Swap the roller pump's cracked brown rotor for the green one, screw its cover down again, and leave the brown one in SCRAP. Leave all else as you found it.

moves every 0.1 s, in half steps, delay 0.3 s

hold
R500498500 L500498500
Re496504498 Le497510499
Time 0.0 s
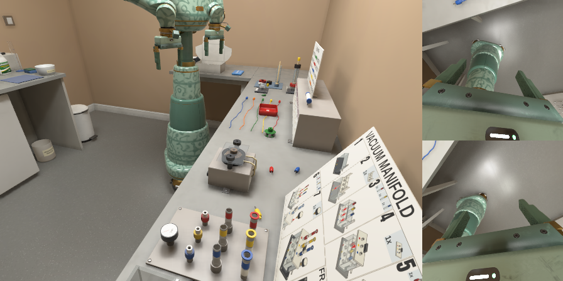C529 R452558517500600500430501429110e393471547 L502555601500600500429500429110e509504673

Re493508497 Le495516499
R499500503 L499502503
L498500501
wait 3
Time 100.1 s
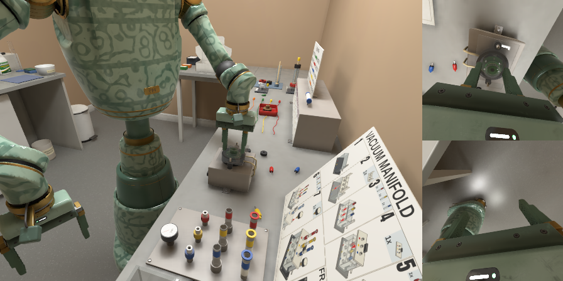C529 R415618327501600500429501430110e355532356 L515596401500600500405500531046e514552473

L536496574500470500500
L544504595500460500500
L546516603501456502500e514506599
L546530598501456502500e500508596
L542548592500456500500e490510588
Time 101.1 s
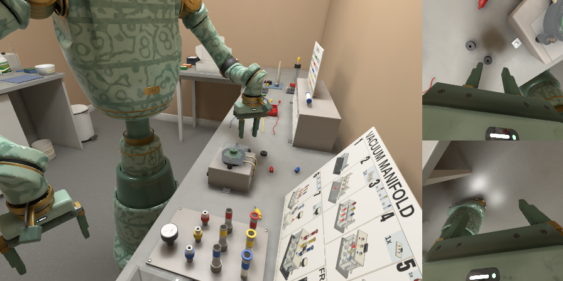C529 R415618328501600500429501430110e355532356 L534608439500600500405500468042e517556510

L498514501
hold
hold
hold
L500500500
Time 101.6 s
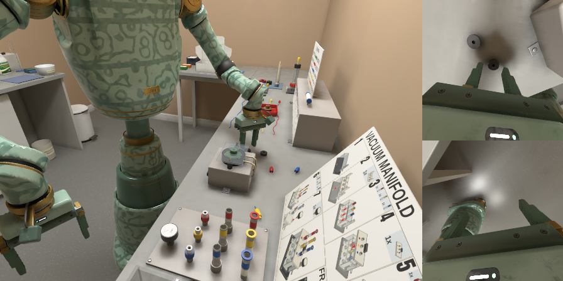C529 R415618327501600500429501430110e355532356 L534617441500600500409500459042e514557511

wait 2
L499510498
L497522495
L498524497499498498500
L499520498
L498510501500500500500
hold
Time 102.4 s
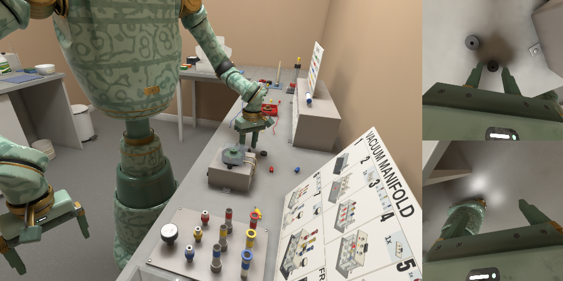C529 R415618327501600500429501430110e355532356 L534620440500600500409500459042e513558510

hold
L502500499500500500479
hold
hold
L498498501500500500495
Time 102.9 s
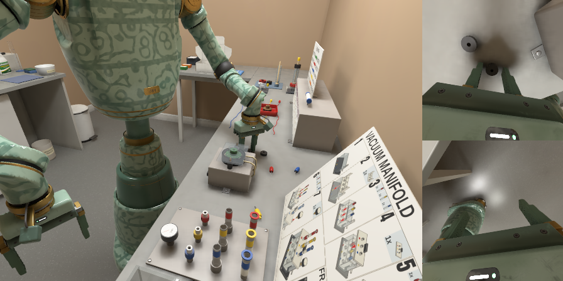C529 R415618327501600500429501430110e355532356 L534622440500600500409500459037e512559509

hold
L501500502500500500494
hold
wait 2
L498476501500494500500
L497448499500482500500
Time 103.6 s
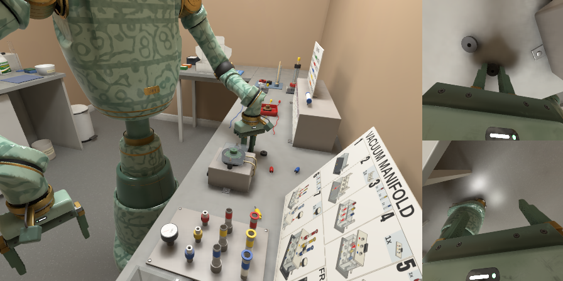C529 R415618327501600500429501430110e355532356 L534623440500600500409500459024e513559509

L495426491500448500500
L490412480500414500500
L481412465501400502500e497506457
L473420448501396502500
L463440431500396500500
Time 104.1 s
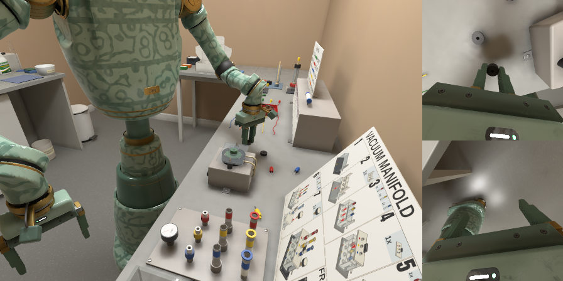C529 R415618328500600500429501430110e355532356 L533607438500600499431500428024e514558509

L457460418500398500500e510490421
L457480418500404500500e508486425
L461494428498416501500
L472504451498446501500
L485510476500478500500
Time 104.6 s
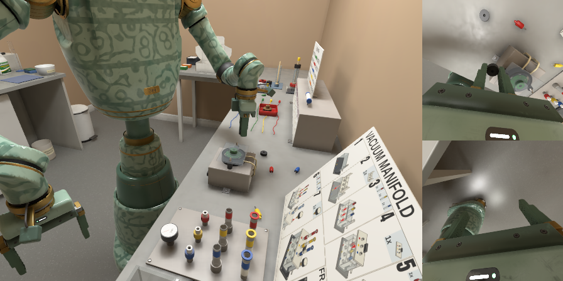C529 R415618327500600500429501430110e355532356 L523593420501600501520501402024e515557489

hold
L499502498498498501500
hold
hold
hold
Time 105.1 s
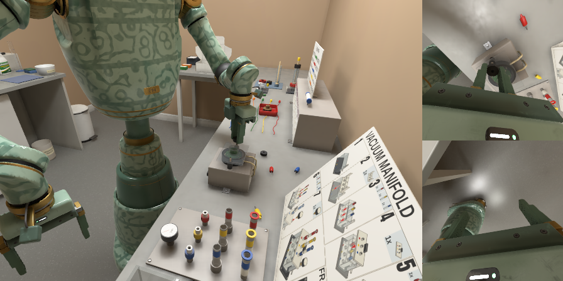C529 R415618328501600500429501430110e355532356 L519594412500600500544500410024e513557483

L500500504
L501502506
L502506503
L501508502
L498508501499502498500
L498508501
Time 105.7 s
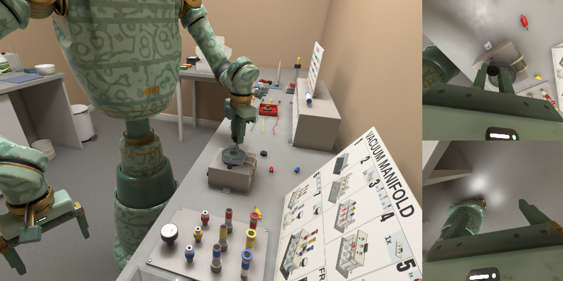C529 R415618327501600500429501430110e355532356 L519595413500600500544500410024e512557483

L500504500500500500500
hold
hold
L499502498500550500500
L499502498500600500500
L501502497500616500500e513492502
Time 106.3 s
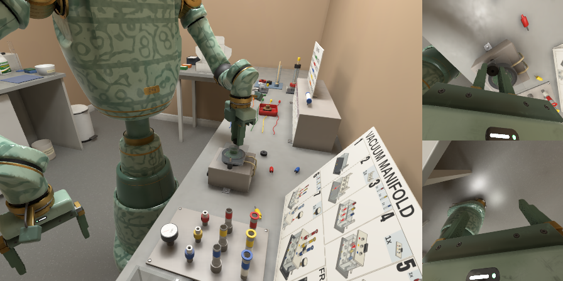C529 R415618328501600500429501430110e355532356 L519597413500600500543500410024e512557484

L501502497500616500500
L500502496500618500500
L500502496500618500500e509494499
L499502494500618500500
L499502494500618500500
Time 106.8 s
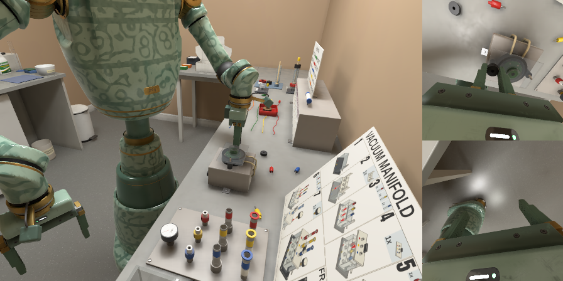C529 R415618328501600500429501430110e355532356 L519597413500600500454500411024e516555484

L497502495500618500500
L497502495500618500500e503496498
L496502493500618500500
L494502494500618500500
L494502494498618501500
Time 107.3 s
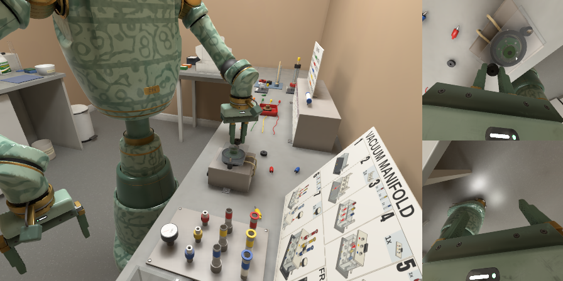C529 R415618328501600500429501430110e355532356 L519597413500600500400500503024e519553485

L494502494498618501500e504498502
L493502497498618501500e501500502
L493502497498618501500
L493502497499618503500
L493502497501618502500e503498501
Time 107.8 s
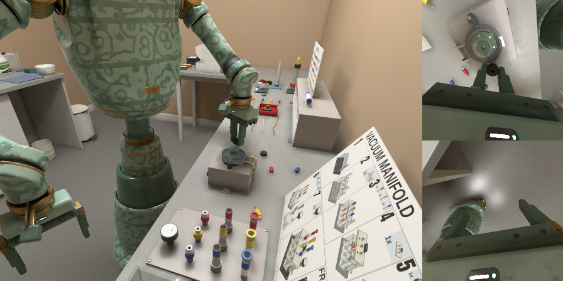C529 R415618328500600500429501430110e355532356 L519597413501600500459500591024e521551485

L493502500500618500500
L493502500501618502500
L496502500501618502500e503498501
L496502500501618502500
L496502500501618502500
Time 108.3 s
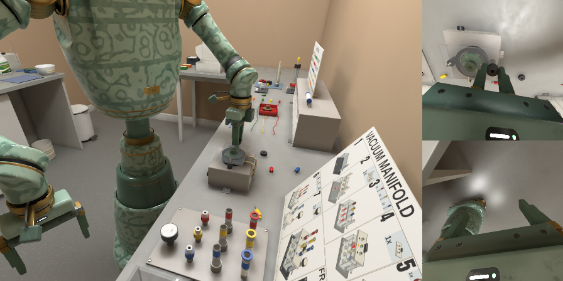C529 R415618327500600500429501430110e355532356 L519597413501600500564499577024e523549485

L497502502501612502500
L497502502501580502500e500500500
L496502500500536500510
L497500499500470500508
L496500498501412502500
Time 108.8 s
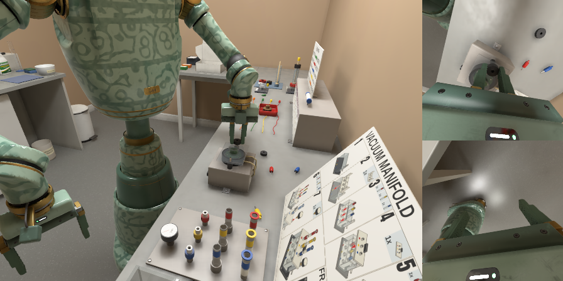C529 R415618327500600500429501430110e355532356 L519597413501600500598499482024e524548486

L501500497500388500500e492506495
L500500500500384500500
L498500501500382500500
L500498500500384500500
L500500500500384500500e490508499
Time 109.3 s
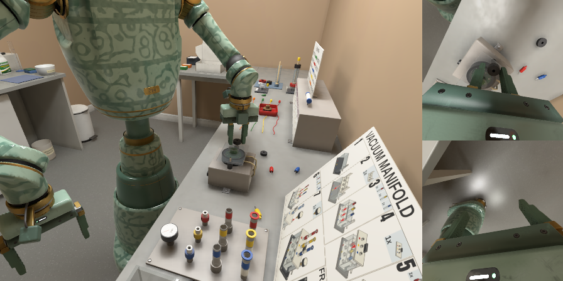C529 R415618327501600500429501430110e355532356 L519597413500600500592500538032e523549485

L500500500500384500500
L498500501500384500500
L500498500500382500500e493506500
L500498500500384500500
L498500501500384500500
